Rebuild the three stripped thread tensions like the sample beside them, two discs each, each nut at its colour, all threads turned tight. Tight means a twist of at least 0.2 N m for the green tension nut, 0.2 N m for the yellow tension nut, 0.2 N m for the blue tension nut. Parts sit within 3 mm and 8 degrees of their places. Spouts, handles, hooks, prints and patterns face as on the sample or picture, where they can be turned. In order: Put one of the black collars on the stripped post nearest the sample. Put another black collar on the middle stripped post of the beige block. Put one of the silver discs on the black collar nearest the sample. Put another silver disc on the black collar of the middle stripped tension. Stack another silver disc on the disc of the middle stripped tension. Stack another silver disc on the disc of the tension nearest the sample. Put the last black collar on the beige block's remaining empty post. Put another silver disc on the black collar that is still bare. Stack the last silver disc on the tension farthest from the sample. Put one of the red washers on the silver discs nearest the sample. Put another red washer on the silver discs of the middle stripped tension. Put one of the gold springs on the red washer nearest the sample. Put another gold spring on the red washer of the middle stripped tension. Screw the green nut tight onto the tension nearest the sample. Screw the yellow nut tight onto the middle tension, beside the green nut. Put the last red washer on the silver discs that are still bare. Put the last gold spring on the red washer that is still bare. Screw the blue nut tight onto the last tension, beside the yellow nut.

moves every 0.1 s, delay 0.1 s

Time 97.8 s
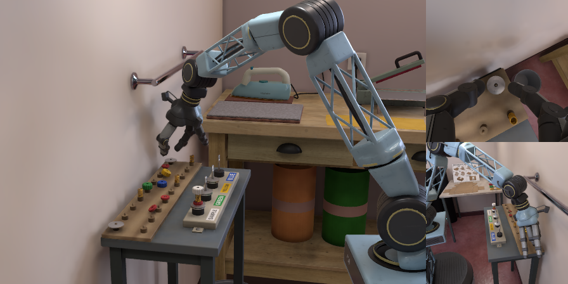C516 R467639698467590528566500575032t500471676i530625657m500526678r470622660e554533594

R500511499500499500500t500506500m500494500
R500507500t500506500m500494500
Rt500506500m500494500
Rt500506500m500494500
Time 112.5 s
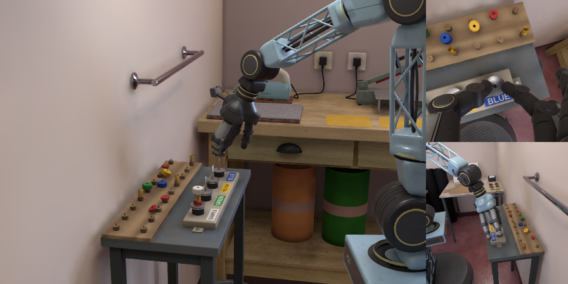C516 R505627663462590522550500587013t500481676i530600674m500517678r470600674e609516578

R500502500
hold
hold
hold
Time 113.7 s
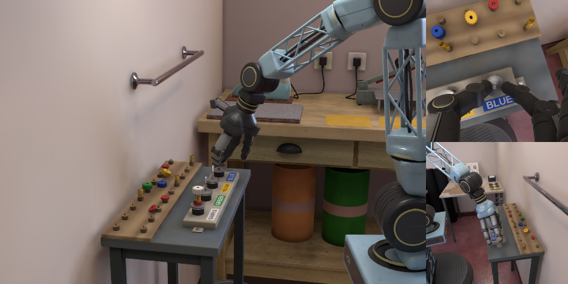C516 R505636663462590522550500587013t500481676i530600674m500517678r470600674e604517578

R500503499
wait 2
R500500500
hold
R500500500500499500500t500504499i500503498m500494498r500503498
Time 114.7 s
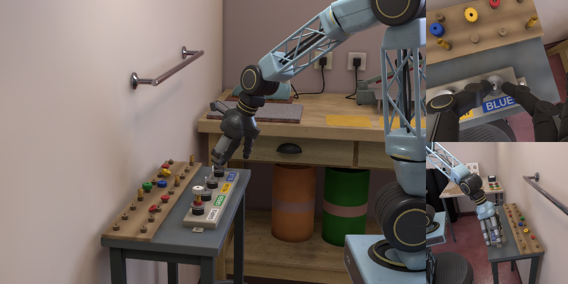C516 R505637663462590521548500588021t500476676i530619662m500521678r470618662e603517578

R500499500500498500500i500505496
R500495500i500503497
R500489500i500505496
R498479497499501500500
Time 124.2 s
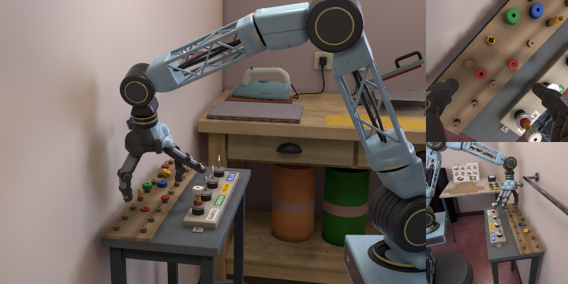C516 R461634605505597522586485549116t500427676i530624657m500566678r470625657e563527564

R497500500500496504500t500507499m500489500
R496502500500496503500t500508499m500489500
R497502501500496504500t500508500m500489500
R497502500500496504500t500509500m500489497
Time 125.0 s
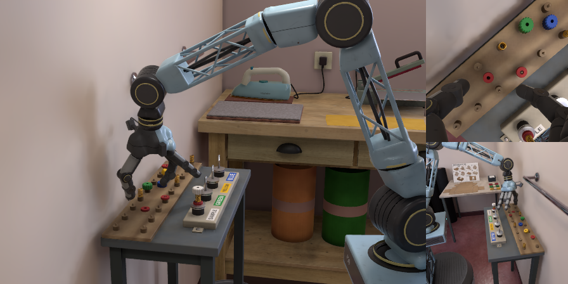C516 R458635605493597522580492559068t500445676i530624657m500537665r470625657e567525565

R497503499500496504500t500510494m500496495
R497504499500496504500t500511489m500497498
R497505500500496504500t500511485m500496499
R497505501500496504500t500510487m500497500
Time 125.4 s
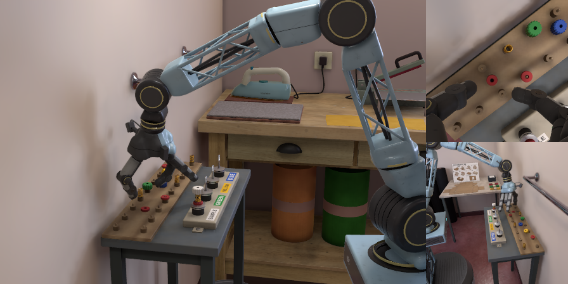C516 R457637605486597522577497563048t500460665i530624657m500531660r470625657e569524565

R497506500500496504500t500509492
R497509500501496503500t500499503i500499501m500497499r500499500
R497510500501497503500t500495504i500500499m500499500r500500499
R498510500500498502500t500498499r500501499
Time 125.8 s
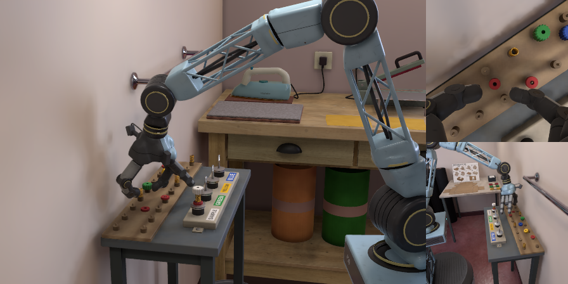C516 R455640605481596522574500567041t500464661i530624658m500528659r470623658e570524566

R500508500500499501500t500503497i500501499
R500505500t500505497
hold
Rt500503500
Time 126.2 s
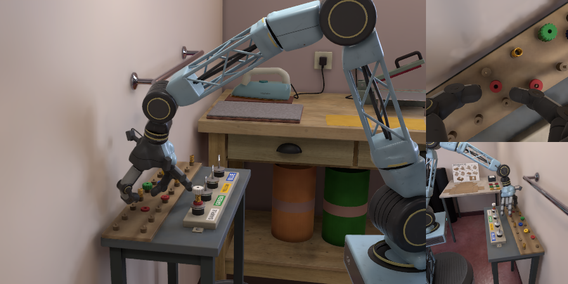C516 R455643605480596522573500568038t500467658i530625656m500528660r470625657e569524566

hold
Rt500502500
R500501501m500498500
R500506501t500505500m500495500
R500512500
R500515500t500504500m500495500
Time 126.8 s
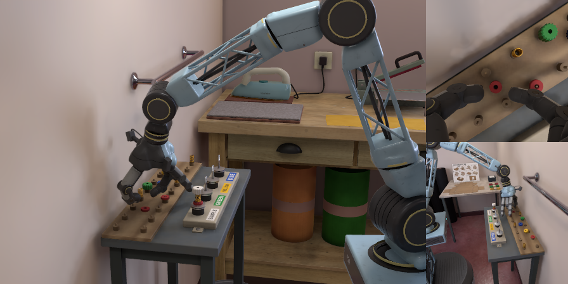C516 R455644605480596522573500568031t500471658i530625657m500525660r470625657e568525565

R500515500t500503500m500495500
R500511500t500503500m500495500
R500506500t500504500m500495500
Rt500504499m500495500
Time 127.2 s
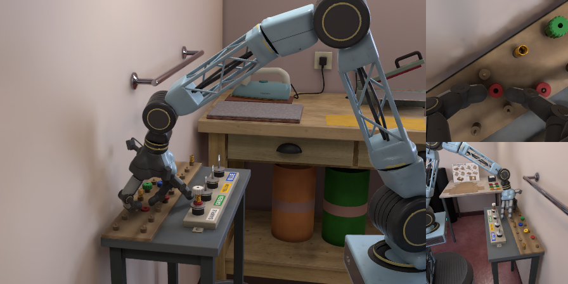C516 R455650605480596522573500568022t500474658i530625657m500519660r470625657e566526565

R500500500t500504499m500495500
Rt500504500m500495500
Rt500500499m500498499
Rt500502498i500496503m500496497r500496503
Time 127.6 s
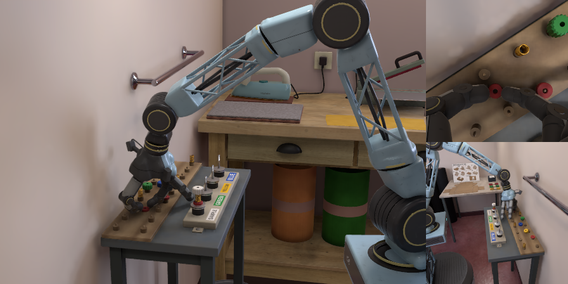C516 R455650605480596522573500568016t500477659i530625657m500516661r470625657e566526565

Rt500505497i500493506m500492496r500493506
Rt500506498i500492506r500493506
Ri500492506r500492506
Ri500492506m500492496r500492506
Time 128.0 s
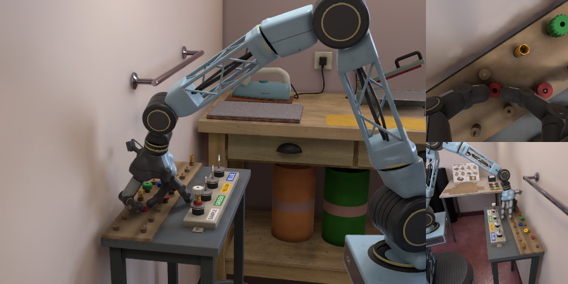C516 R455650605480596522573500568015t500477658i530617663m500515660r470618663e566526565

Ri500492505r500492506
Ri500492505r500492505
R500496500i500492505r500492505
R500491500i500492505r500492505
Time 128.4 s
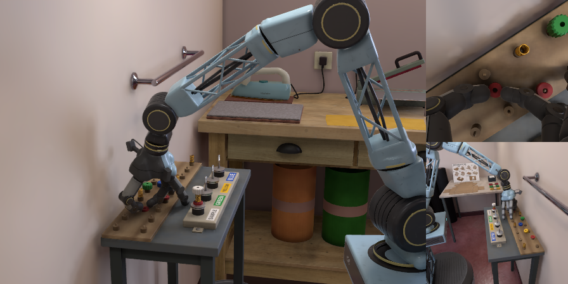C516 R455650605480596522573500568014t500478658i530608669m500515660r470609669e566526565

R502480501i500492504r500492505
R506467502i500491504r500493503
R515460505
R527462509i500496502r500497501
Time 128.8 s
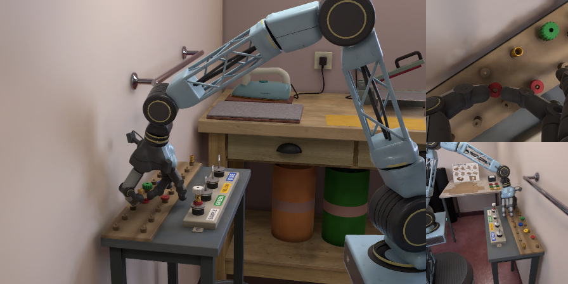C516 R456640606479595522573500568014t500478658i530597675m500515660r470599675e573523566

R538469512500499500500r500496502
R546477513
R549484514
R550491515
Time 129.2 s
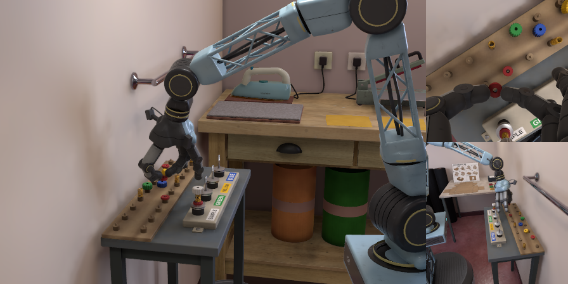C516 R472628610479595521573501569014t500478658i530595676m500515660r470595676e593518571

R548496515500499499500
R543500514
R533503510
R521505506
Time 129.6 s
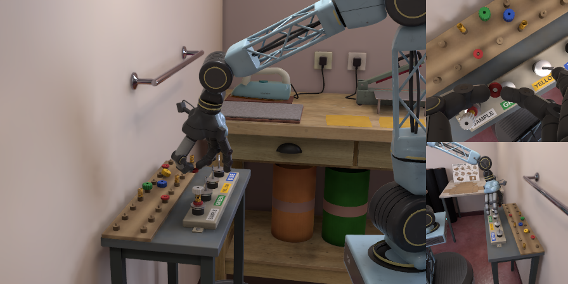C516 R491627616478595521572501570014t500478658i530595676m500515660r470594677e610516575

R511505503
hold
hold
hold
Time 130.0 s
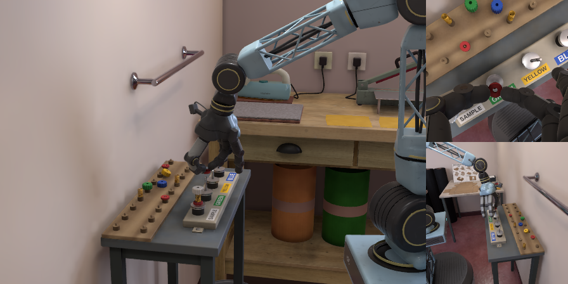C516 R495628617479595521572501570014t500478658i530595676m500515660r470594677e612516576

R499502500
R499504500
R499506500
R500505500
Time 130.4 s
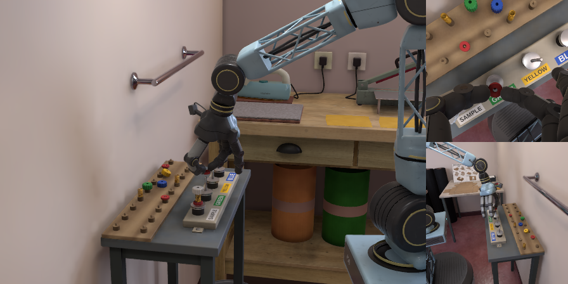C516 R495629617479595521572500569014t500478658i530595676m500515660r470594677e611516575

R500504500
R500503500
R500503500
R500503500
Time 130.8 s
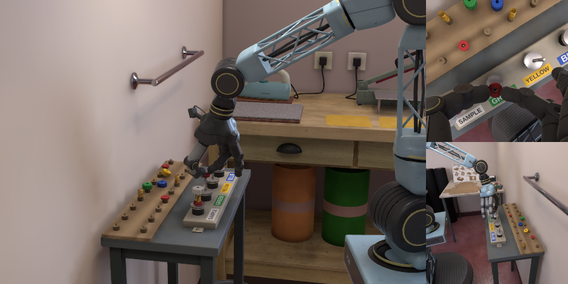C516 R495631617479596521572500569014t500478658i530595676m500515660r470594677e610516575

hold
hold
R500500500
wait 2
R500505500
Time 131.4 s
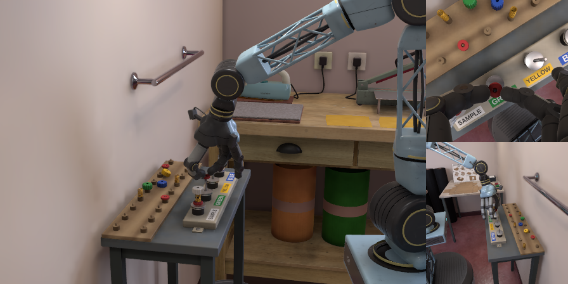C516 R495632617479595521572500569014t500478658i530595676m500515660r470594677e610516575

R500510500
R500513500
R500513500
R500514500
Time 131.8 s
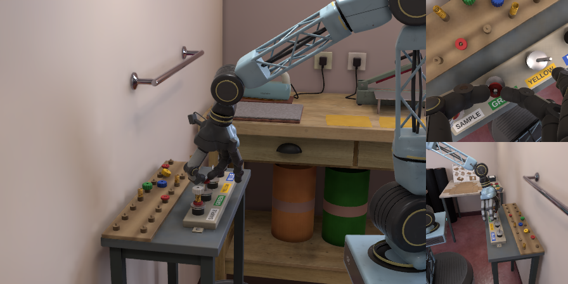C516 R495636617479595521572500569014t500478658i530595676m500515660r470594677e607516575

R500513500
R500509500
R501506500
hold
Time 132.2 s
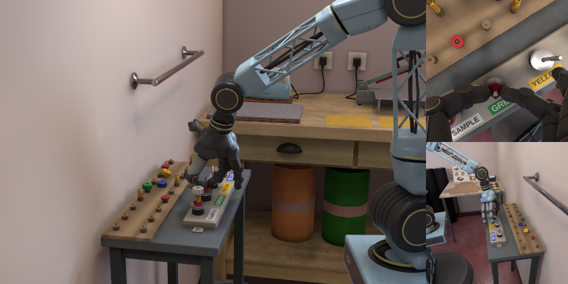C516 R495640617479595521572500569014t500478658i530595676m500515660r470594677e605516574

hold
R500500500
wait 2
R500500500500499500500t500503498m500496498
Rt500499500m500499500
R500500500500498500500m500501500
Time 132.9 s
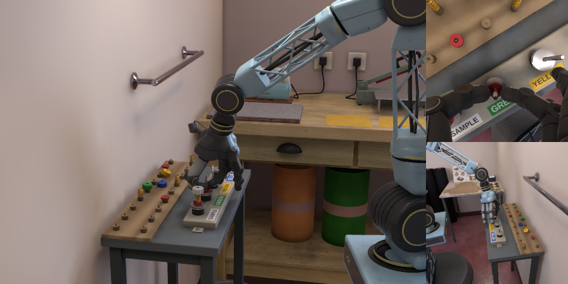C516 R495641617479595521571500570015t500478658i530595676m500515660r470594677e605516574

Rt500499500
R500499500500498500500t500498500i500502499m500502500r500502499
R500498500t500496500i500514493m500507500r500516492
R500492501t500493500i500517491m500510500r500517491
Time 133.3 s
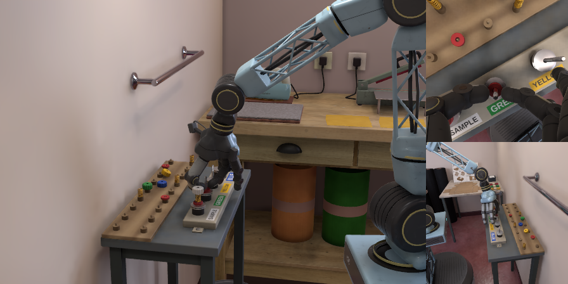C516 R495640617478595521570500572019t500476658i530599674m500518660r470599674e605516574

R498486501499500500500t500492500i500520488m500511500r500516490
R488479501497501498500t500495500i500517488r500512491
R476477501494503495500i500512491r500512490
R466483501492505493500r500509492
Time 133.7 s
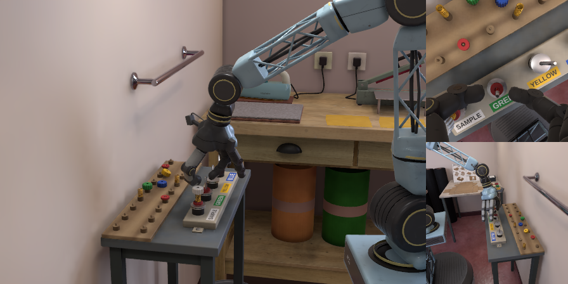C516 R490633617481597517571501571036t500469658i530622660m500528660r470618662e602517574

R462491502491506492500i500503497r500506495
R460500502491506492500
R460507502491506492500
R466516502492506493500i500504496
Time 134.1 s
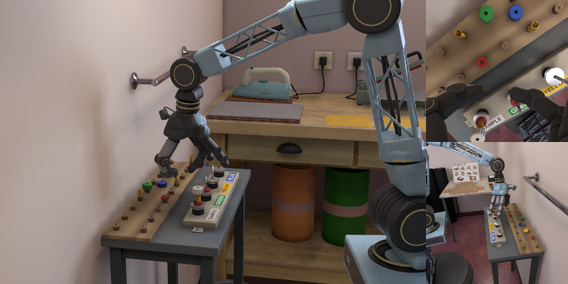C516 R475632618494600506577501564037t500469658i530621660m500529660r470624657e578521572

R473521502493505494500i500503497
R484521501
R493515501
R500507500i500503497
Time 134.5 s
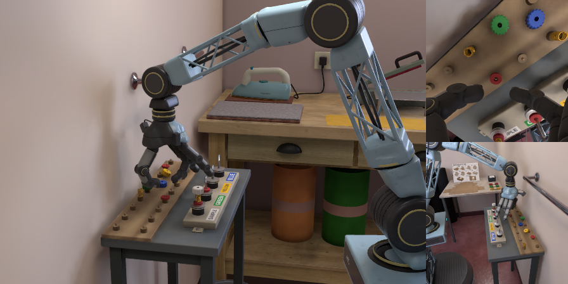C516 R467640618500600500580500560037t500468658i530620661m500529660r470624657e564526572

hold
R500501500500500500500i500503497
Ri500503497
Ri500503497
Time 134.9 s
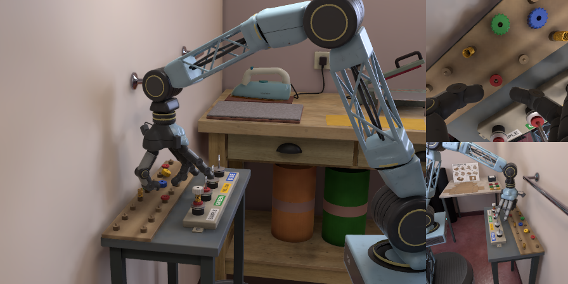C516 R468640618500600500580500560037t500469658i530618663m500529660r470624657e564526572

R500503500t500504500i500507494m500496500
R500509500t500505500m500494500
R499514500t500505500
R499516500t500504500m500495500
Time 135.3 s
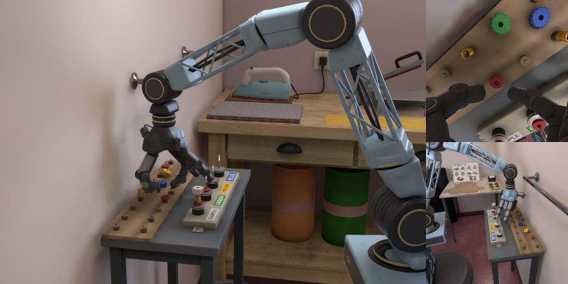C516 R467644618500600500580500560028t500473658i530624658m500524660r470624657e562527572

R500513500m500495500
R500508500t500503500m500495500
R500503500t500503500m500495500
R500501500t500504500m500495500
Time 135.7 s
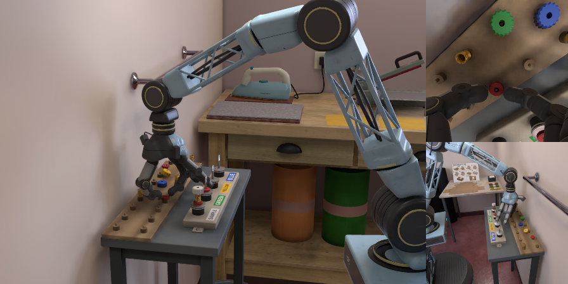C516 R467647618500600500580500560019t500476659i530625657m500518660r470624657e560528572

Rt500504499m500494499
Rt500505499m500499499
R500501500t500501498i500499500m500497498
Rt500503498i500497502m500494497r500496504
Rt500504497i500493506m500491496r500493506
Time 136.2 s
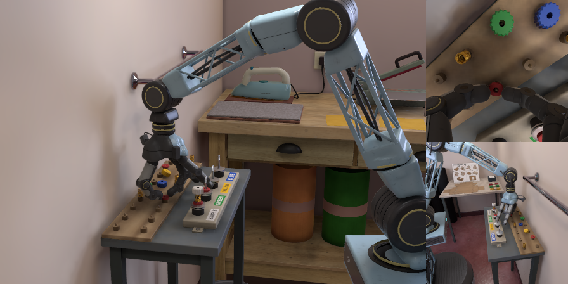C516 R467647618500600500580500560016t500478658i530623658m500517660r470624657e560528572

R500499500i500492506m500491496r500493506
R500493500i500492506r500492506
R502485501i500492506r500492506
R509473506i500492505r500492506
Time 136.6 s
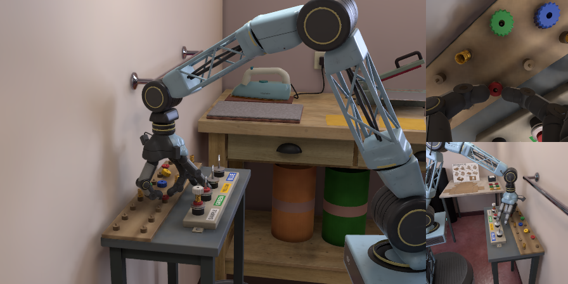C516 R467646619500600500580500560016t500477658i530615665m500516660r470615665e562527572

R518465513i500492505r500492505
R531466521500499500500i500492505r500492505
R539472526i500492505r500494504
R545480529500499500500i500492505r500494503
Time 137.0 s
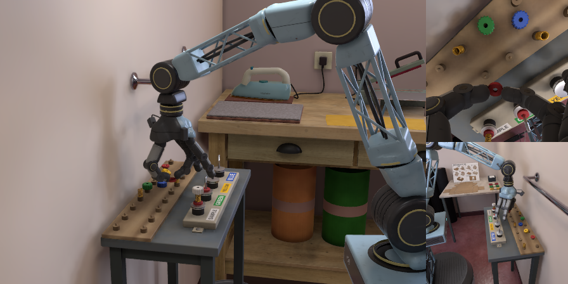C516 R476633624499600500579501561016t500477658i530605671m500516660r470605671e574522574

R545484530500499500500i500492504r500496502
R542491528500498499500
R536495525r500497501
R526500517
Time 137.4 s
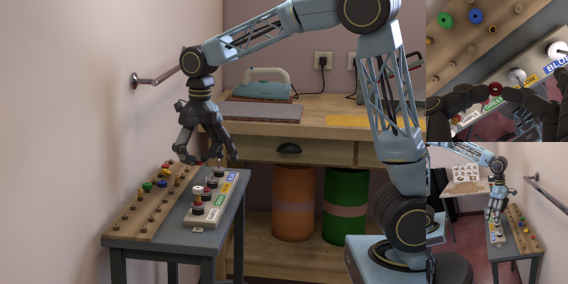C516 R494628636499600500578501563016t500477658i530596676m500516660r470601674e586519577

R516503511i500498501r500497501
R506503504r500496502
hold
R501500500
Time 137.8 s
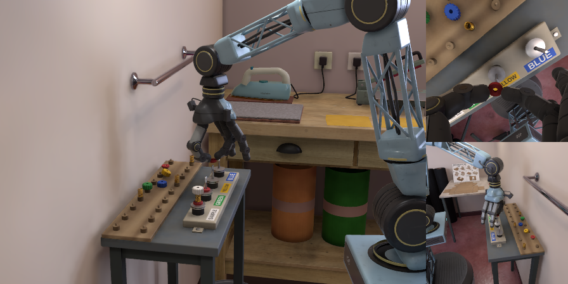C516 R499629640499600500578501563016t500477658i530595676m500516660r470596676e588519577

hold
hold
R500502500
R499504501
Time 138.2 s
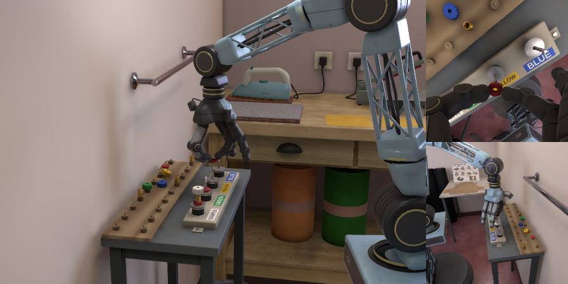C516 R500629640500600500578500563016t500477658i530594677m500516660r470594677e588519577

R499505502
R500505501
R501505500
R500504500
